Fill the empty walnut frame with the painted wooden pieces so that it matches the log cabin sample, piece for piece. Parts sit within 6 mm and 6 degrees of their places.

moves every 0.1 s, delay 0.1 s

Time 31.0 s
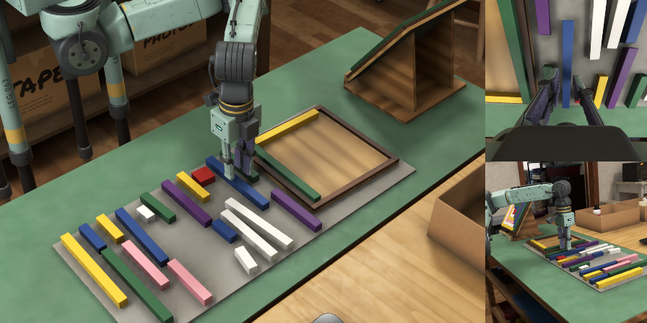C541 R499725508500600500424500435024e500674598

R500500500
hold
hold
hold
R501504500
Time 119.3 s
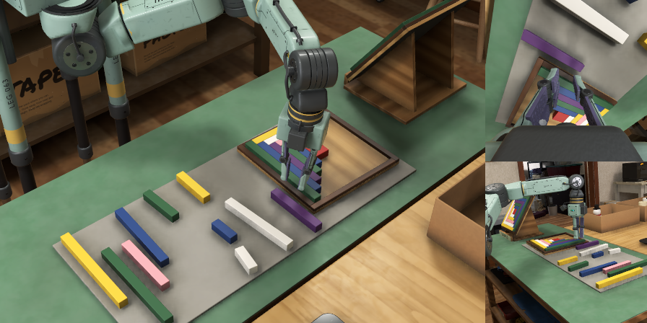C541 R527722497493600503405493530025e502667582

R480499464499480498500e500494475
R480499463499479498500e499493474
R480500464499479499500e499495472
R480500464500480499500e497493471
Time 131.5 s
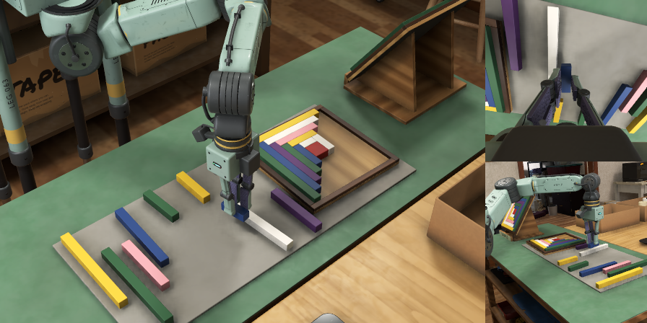C541 R502720481502600503442504419017e501661570

R526499523503480499500e497492514
R526500523504481499500
R526500523504481498500
R525500523504480498500
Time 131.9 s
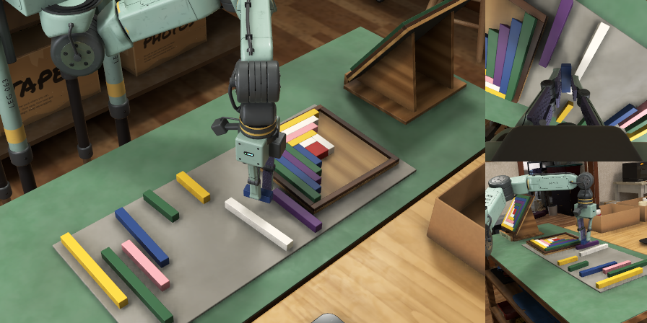C541 R511719489502600507464508407017e500659574

R526500524503479499500e497495510
R527500524503480500500
R526500523504481500500
R525500523504480500500
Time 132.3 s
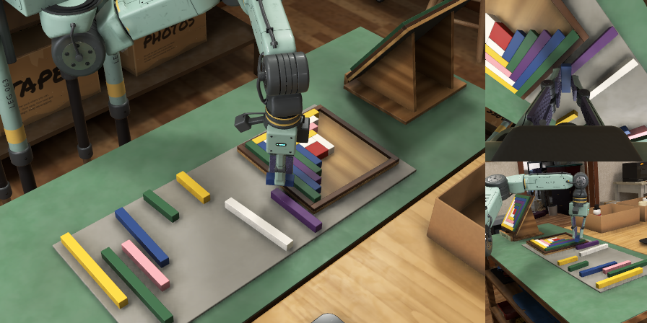C541 R522719499501599512492512401017e499658579

R526500523504480499500
R526500524504480500500e499498503
R525500523504481500500e499498501
R525500523504481500500e500501501
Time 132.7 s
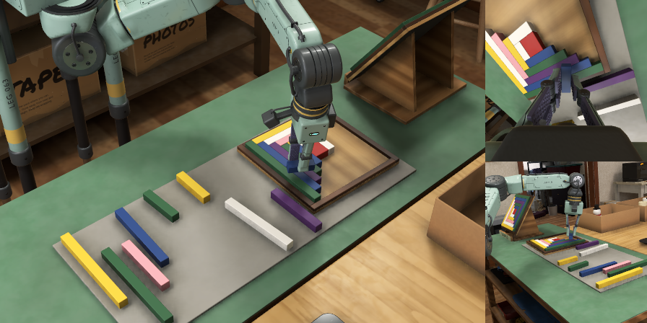C541 R533719508496598518520518404017e499658580

R526501523503480501500e502504500
R525502522503480501500e502505499
R522503520503483501500e502505498
R519504517503486501500
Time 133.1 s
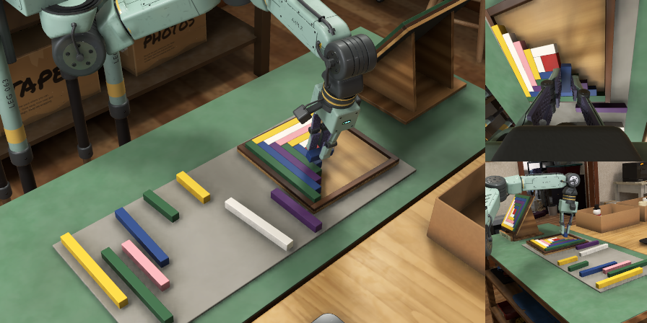C541 R543719518489597520546523414017e500660580

R513503512502490501500
R509503508501493500500
hold
R501500501500499500500
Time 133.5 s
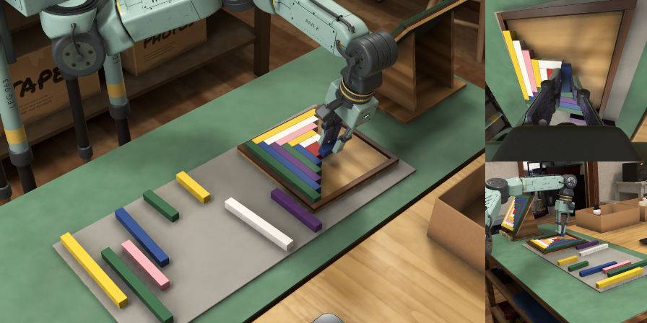C541 R549721523484597521559526423017e501662580

R500500500
hold
hold
R500506500
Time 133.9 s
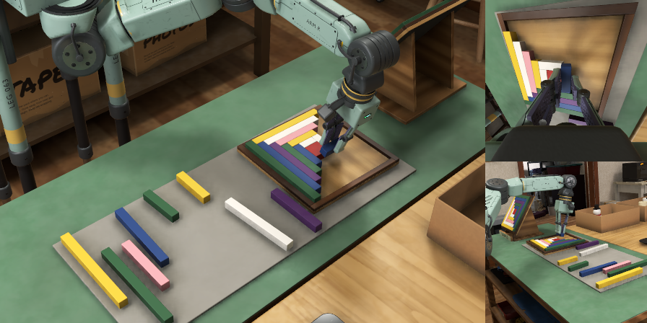C541 R550721523484597520559526424017e501662580

R500512500
R500515500
R500513500
R498509499
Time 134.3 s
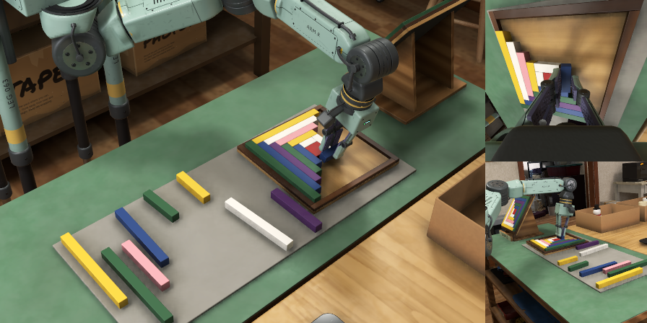C541 R550726523484597520559526424017e501664580

R497505498
R498502498
R499501499500500500510
R500500499500500500507
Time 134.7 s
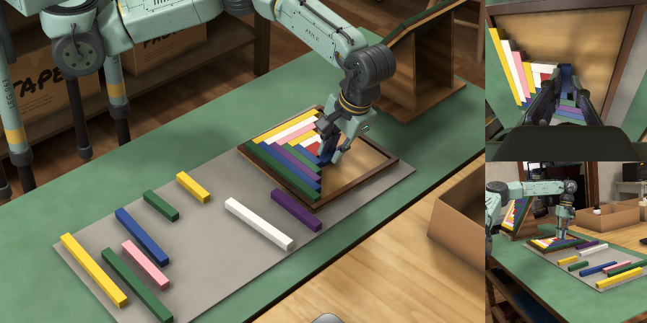C541 R549727523484597521559526424017e502665580

hold
hold
R500500501
R497500504
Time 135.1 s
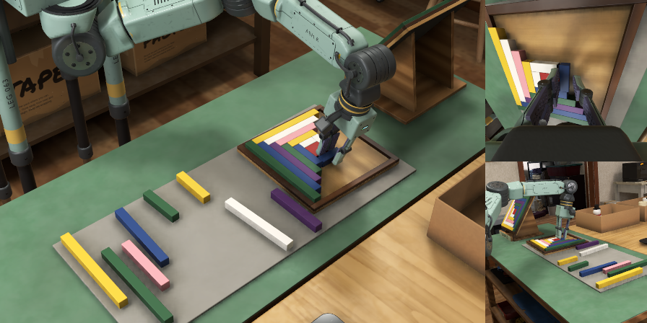C541 R549727523484597521559526424024e502665580

R494500507e497494509
R495500506
hold
R501500500
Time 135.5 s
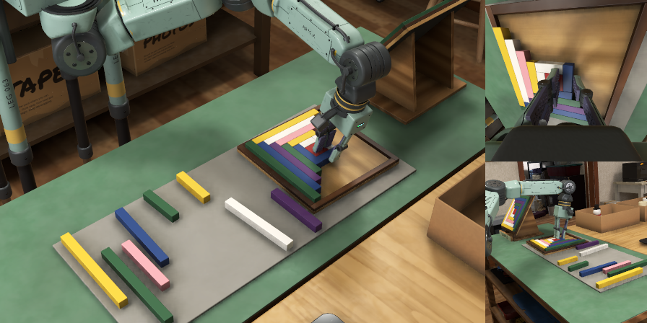C541 R547727525484597520559526424024e501664583

R502498498
R504492495
R503486493
R496486494499505499500
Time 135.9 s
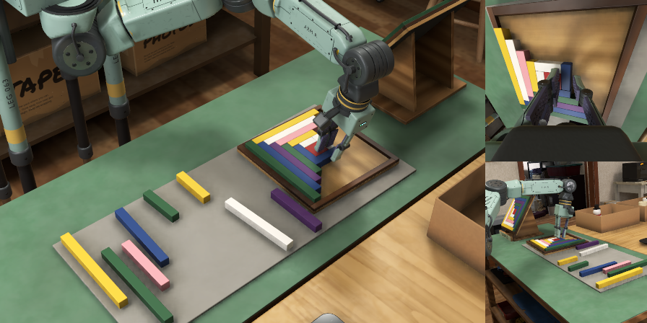C541 R548725523484597520559526424024e501664581

R486491494499510499500
R476495494498515499500
R471497492497518499500e493489516
R468498492497520499500e493489516
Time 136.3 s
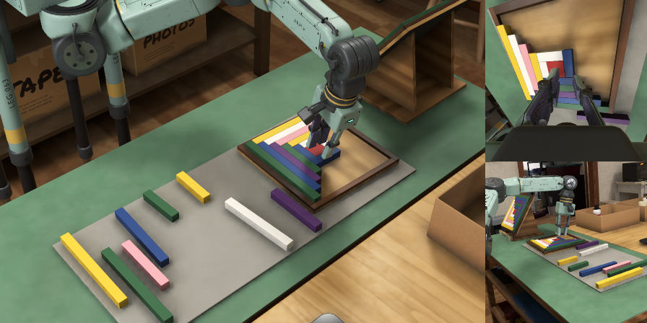C541 R542722521489597520547523415024e500661583

R468499492497520499500e494492514
R467500491497521499500e496499515
R467501491496521500500e500510515
R467500491496520500500e501511513
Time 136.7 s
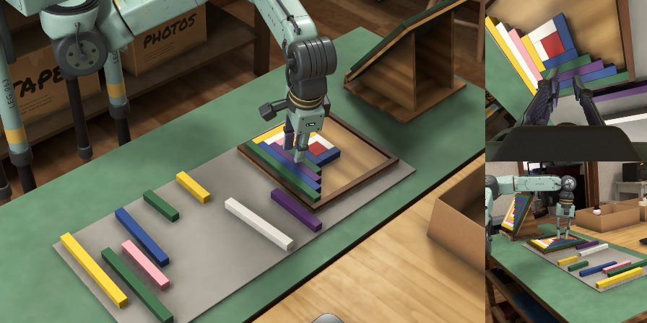C541 R528722517497598518520519404024e497657589

R468500491497519501500
R468500492497520501500
R468500491496520501500
R467500491496520501500
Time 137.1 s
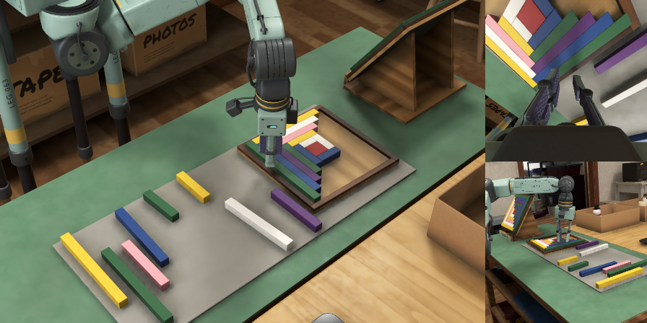C541 R515722514502599514492514401024e498661594

R468500491497520501500
R467501491497521502500e500502502
R467500491497521502500
R467500492497520502500
